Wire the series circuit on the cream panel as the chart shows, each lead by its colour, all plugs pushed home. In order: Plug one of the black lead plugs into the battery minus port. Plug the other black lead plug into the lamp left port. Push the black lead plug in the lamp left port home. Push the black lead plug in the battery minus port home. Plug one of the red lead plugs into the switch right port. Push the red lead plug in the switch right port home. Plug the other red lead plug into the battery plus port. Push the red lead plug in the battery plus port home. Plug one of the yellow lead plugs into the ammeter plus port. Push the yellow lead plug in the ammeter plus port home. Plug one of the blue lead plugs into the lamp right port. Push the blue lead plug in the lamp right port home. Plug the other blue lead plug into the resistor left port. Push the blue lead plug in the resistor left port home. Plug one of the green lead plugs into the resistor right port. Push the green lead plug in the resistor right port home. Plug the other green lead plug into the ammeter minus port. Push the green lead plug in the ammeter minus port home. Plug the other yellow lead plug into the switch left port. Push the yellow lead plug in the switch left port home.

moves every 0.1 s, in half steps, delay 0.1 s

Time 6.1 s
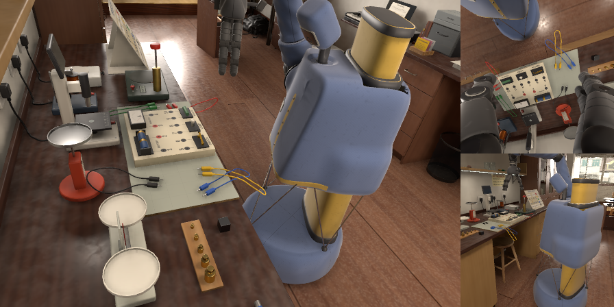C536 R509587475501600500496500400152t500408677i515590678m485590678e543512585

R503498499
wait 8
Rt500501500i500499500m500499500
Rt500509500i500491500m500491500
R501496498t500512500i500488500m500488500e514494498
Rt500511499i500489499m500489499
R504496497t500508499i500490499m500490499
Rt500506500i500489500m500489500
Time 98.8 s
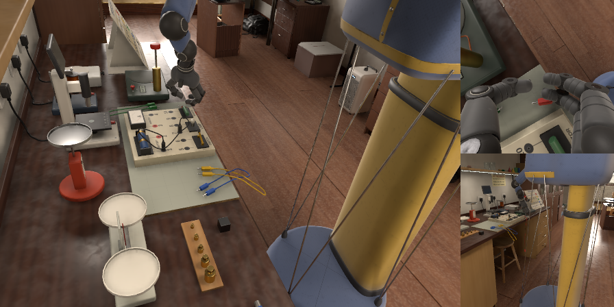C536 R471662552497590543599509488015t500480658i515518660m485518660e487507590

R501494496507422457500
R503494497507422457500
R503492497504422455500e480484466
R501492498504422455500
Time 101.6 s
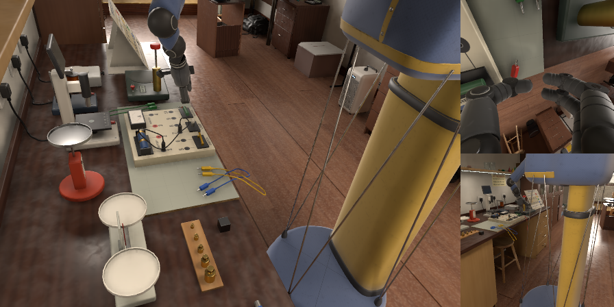C536 R472656548511588546500454589015t500480658i515518660m485518660e481499580

R504496499500580539500
R504498499500580539500
R505498496500580537500e520508536
R505496496500580537500
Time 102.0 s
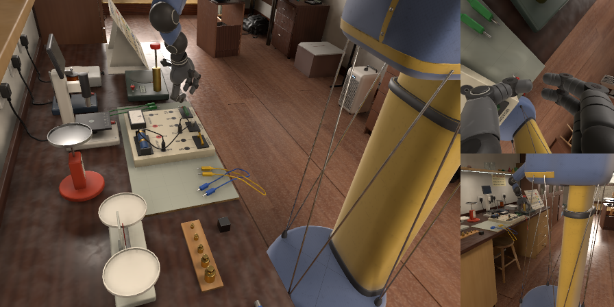C536 R473656548510591540560462571015t500480658i515518660m485518660e485501588

R503494495499582535500
R503496497499582534500
R503498497499582534500
R506498498498584532500e527514538
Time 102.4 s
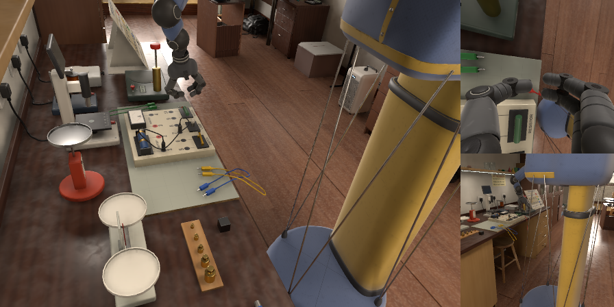C536 R473656547508593535596483523015t500480658i515518660m485518660e490504596

R506498498496584530500
R503496497496584530500e526508534
R506498498497584528500
R503496495497586526500
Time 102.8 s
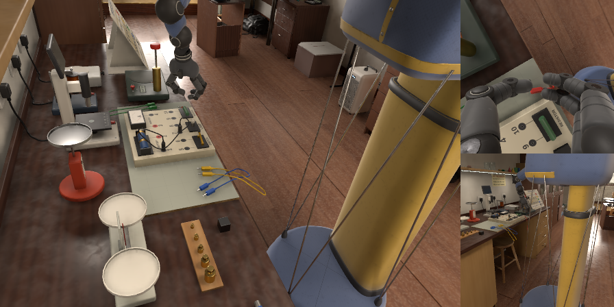C536 R473656547507596528593505463015t500480658i515518660m485518660e496506603

R503498497496586524500
R503496497496586524500e527510532
R504496499496586522500
R506496498495586520500
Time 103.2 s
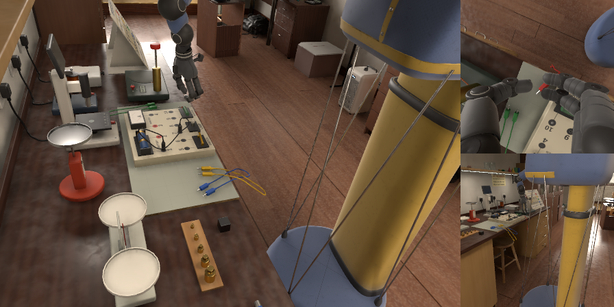C536 R473656547505597522551517416015t500480658i515518660m485518660e501508609

R506498498495586518500e529510531
R503496497495586518500
R503498497495586518500
R505498496494588516500e529508529
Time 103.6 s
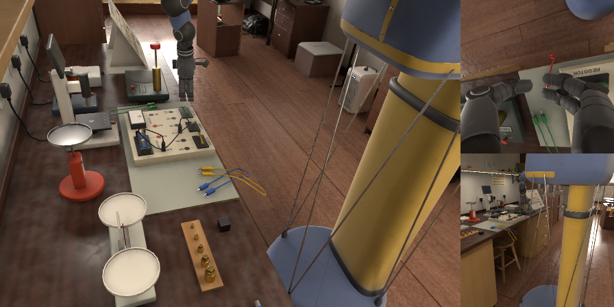C536 R474656546504599516489517402015t500480658i515518660m485518660e507510615

R505496496494588514500
R503496497493588512500
R506498498492588510500e528506526
R505498496492588510500
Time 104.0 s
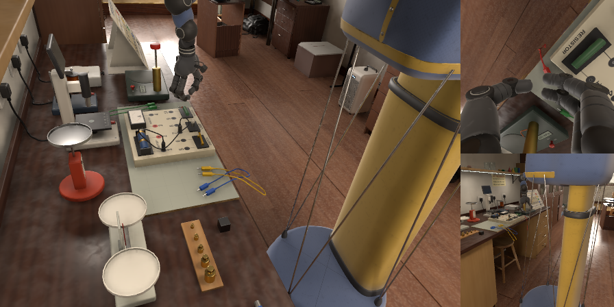C536 R475656546503599510431509428015t500480658i515518660m485518660e512512620

R505496496492588508500
R505496496492588508500
R505498496491588507500e527504524
R505498496491584505500
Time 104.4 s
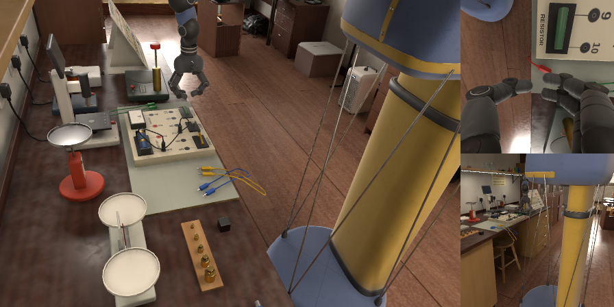C536 R475656545501600505403502476015t500480658i515518660m485518660e516513623

R509498489492562502500
R515500486496534501500
R511498489498514501500
hold
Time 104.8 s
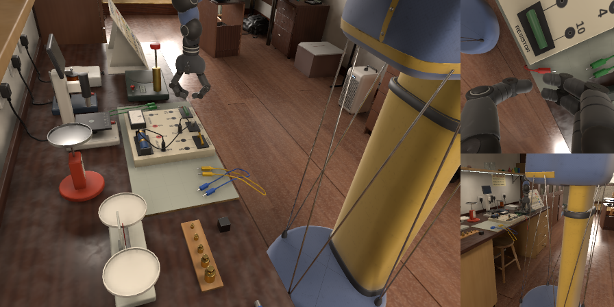C536 R477657543500600501401500514015t500480658i515518660m485518660e519514626

hold
R504498499
hold
hold
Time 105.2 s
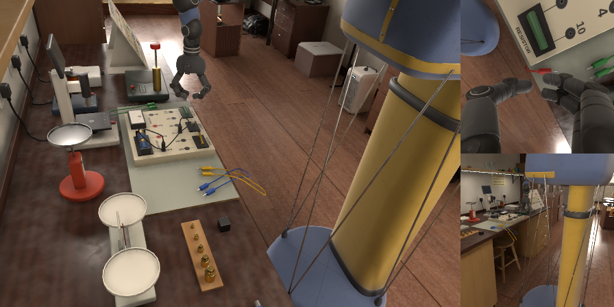C536 R477657543500600500401500515015t500480658i515518660m485518660e520514626

R502520491501494502500
R501542487501488502500
R501550487500488500500e484522481
R499542490498492501500e489520484
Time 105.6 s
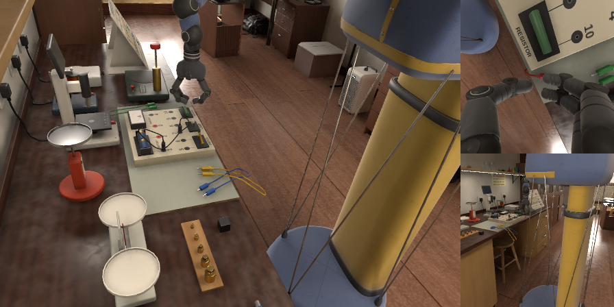C536 R477664542500600500400500509015t500480658i515518660m485518660e517518623

R500534494e492516488
R502526501
R504512513
R506504528
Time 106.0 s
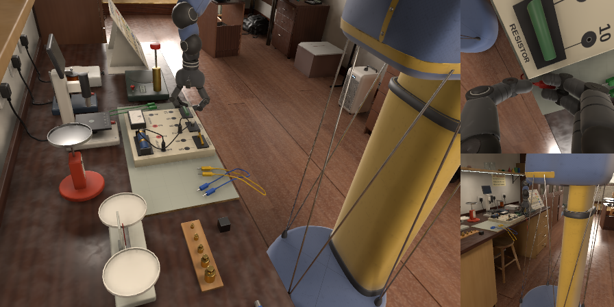C536 R477670542500600500400500507015t500481658i515518660m485518660e517520622

R504502538
R505502540
R505502542t500499502
R505498534i500501501
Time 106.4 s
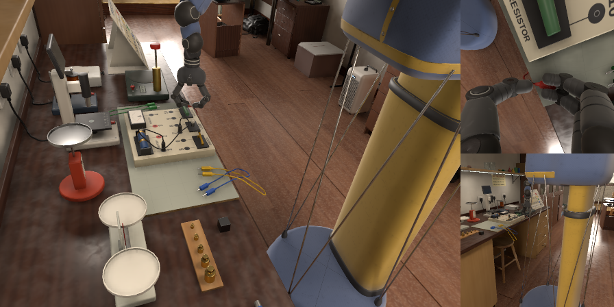C536 R477670549500600499400500507014t500481658i515517659m485518660e521518626

R506488521
R505474509i500501501
R502458501m500499500
R503450497t500500499
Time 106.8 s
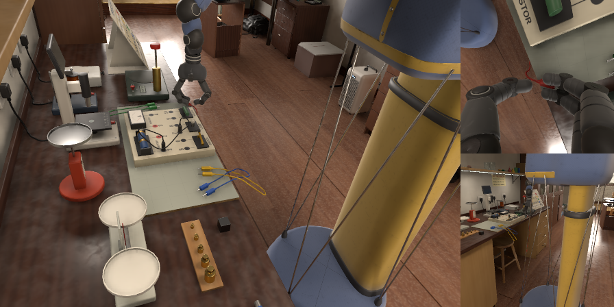C536 R478666553500600499400500507016t500480659i515518660m485518660e524515629

R503462497m500499500
R502484499m500501500
Rm500501500
hold
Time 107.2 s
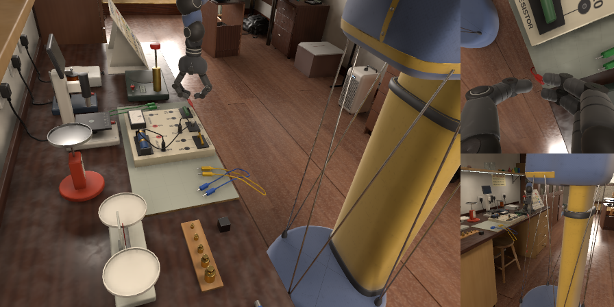C536 R478661553500600499400500507015t500480658i515518660m485518660e525514630

hold
R504504499521480517500e475506478
R504512499543462534500
R503516497555454541500
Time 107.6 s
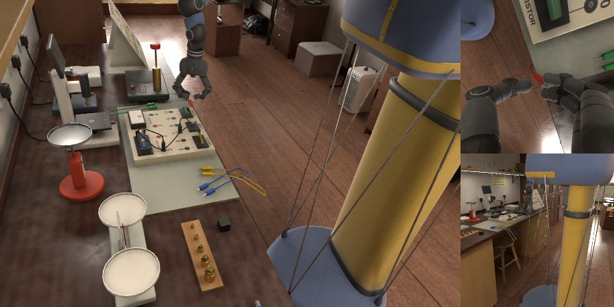C536 R477663553488599512401489493016t500480658i515518660m485518660e521515627

R504516501561454539500
R502516501560458535500e424568405
R499520502544470525500e440558419
R495522504525484516500t500504500i500495500m500496500e466540445
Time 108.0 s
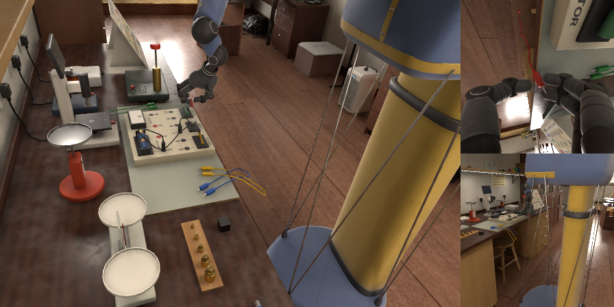C536 R476667554459583538412476458016t500480658i515518660m485518660e508527611

R497516505512494507500t500505500m500495500e486522473
Ri500494499m500495500
Rt500504500i500495500m500495500
Rt500498500i500500501m500495500
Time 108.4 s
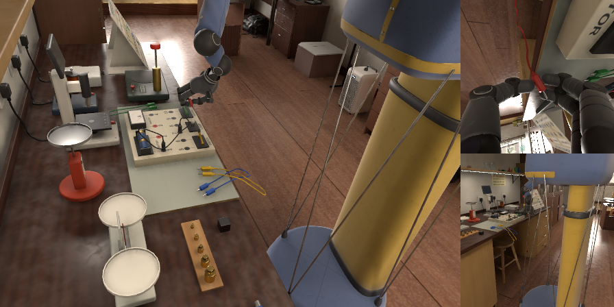C536 R475668555456580541414475455007t500485659i515516660m485513660e506529608

Rt500498500m500495500
Rt500500499m500500499
Rt500507496i500495498m500497497
Rt500513493i500490496m500492495
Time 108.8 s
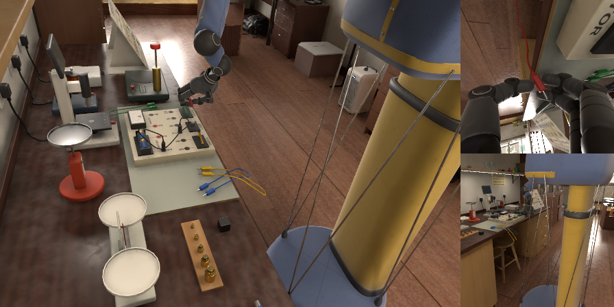C536 R475668555456580541414475455005t500485658i515517659m485509659e506529608

Rt500515491i500486494m500489494
R506500498t500511494i500486494
R506494498t500509496i500484493m500494497
R506484498m500494497
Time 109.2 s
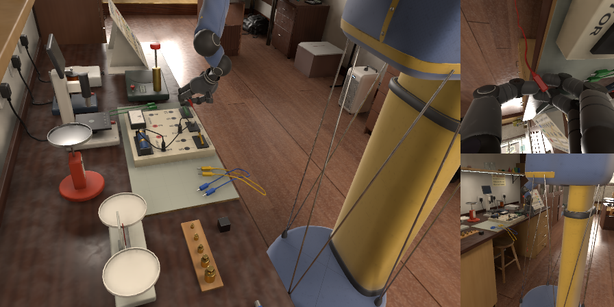C536 R475668555456580541414476455000t500492655i515516659m485503656e506529608

R504472499t500508497m500495498
R503462497t500505498i500487494m500498499
R503456497
R501454498
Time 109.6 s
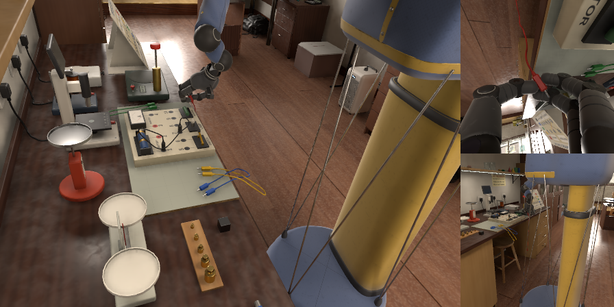C536 R476662555456580541414476455000t500491656i515515660m485503657e507527609

R501468498t500508497i500487494m500496498
Rt500509496i500485493m500495497
Ri500486493
Rt500507497i500487493m500497498
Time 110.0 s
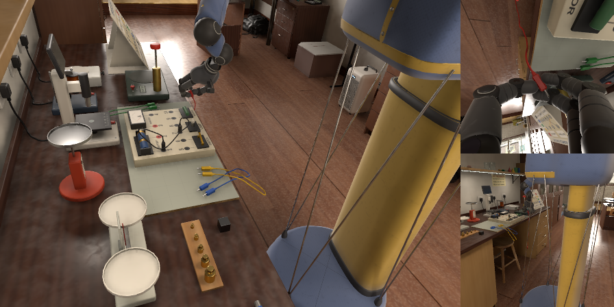C536 R476658555456580541414476455000t500491656i515515660m485502657e506526610

hold
Rt500506497i500489494
Rt500503499i500495498m500499499
Rt500499500i500501500m500501500
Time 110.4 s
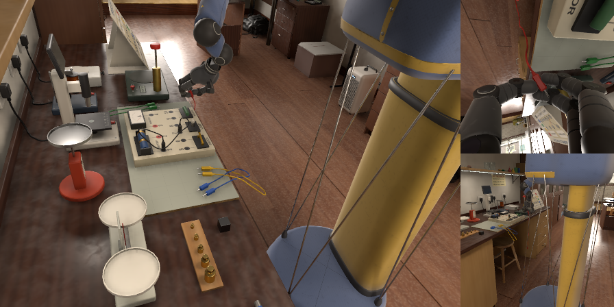C536 R476658555456580541414476455000t500490657i515515660m485502657e506526609

Rt500498500i500502500m500502500
Rt500497500i500502500m500503500
Rt500496500i500503500m500504500
Rt500493501i500505499m500511501
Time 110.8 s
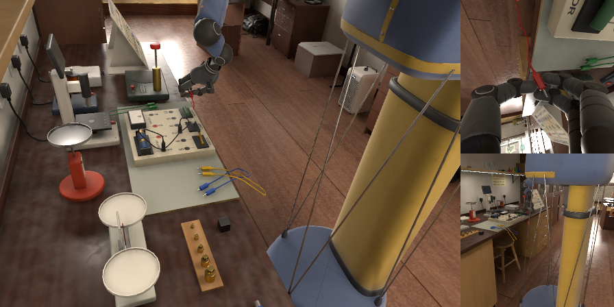C536 R476658555456580541414476455002t500487657i515518661m485505657e506526609

Ri500504499m500511502
Rt500496501i500500499m500509502
Ri500497500m500505502
hold
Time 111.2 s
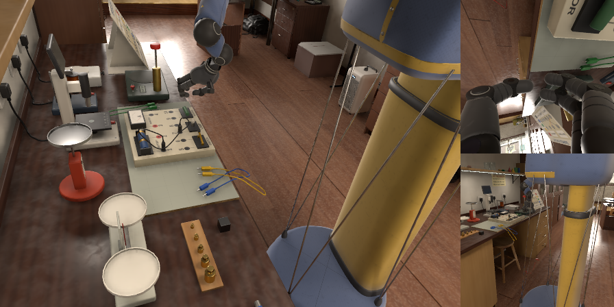C536 R476658555456580541414476455014t500481658i515520660m485516659e506526609

hold
Rm500501500
hold
hold
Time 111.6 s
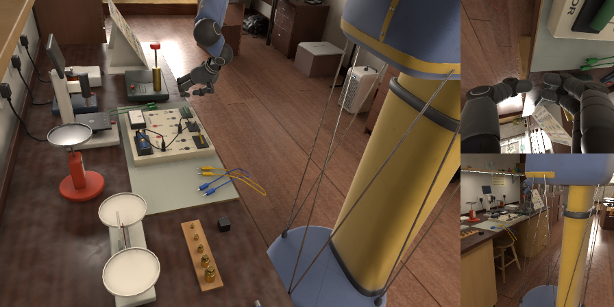C536 R476658555456580541414476455014t500481658i515518660m485518660e506526609

hold
hold
R527482493e490488492
R555470487e479486485
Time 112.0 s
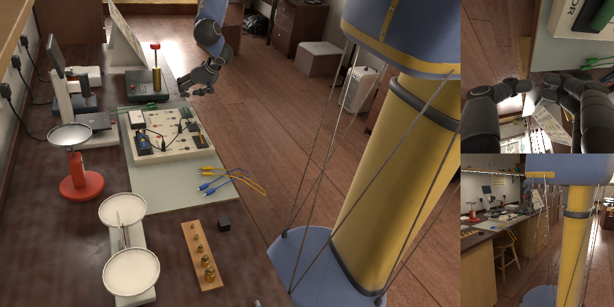C536 R477657555456580541414476455014t500481658i515518660m485518660e505525609

R579470484500490494500e496488499
R591482491501480487500e524492529
R581498498500474485500e547486556
R560508500498472486500
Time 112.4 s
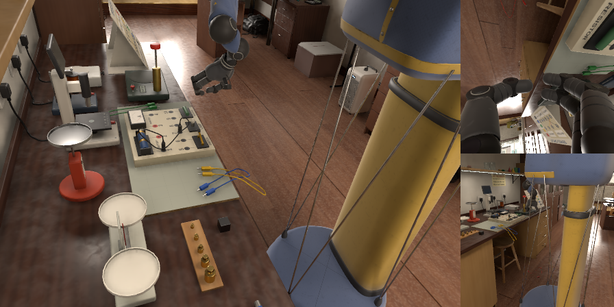C536 R493654553457583535419481444014t500481658i515518660m485518660e508523612

R548512501498470484500
R546510500498468484500
R539510498496468487500
R532512497494468487500
